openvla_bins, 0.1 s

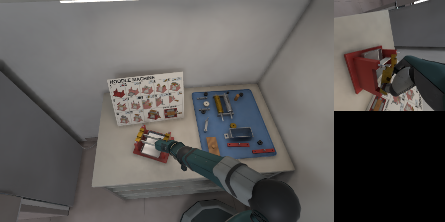R -8 154 940, 14 -16 98, -99 -4 13, 9, tips 17 31 124, 15 63 126, 7 45 63. Base. Camera 1012, 0 -53 -85

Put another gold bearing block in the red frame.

129 127 127 131 127 129 0 127 128 128 128 128 128 128 128 128 128 128 128
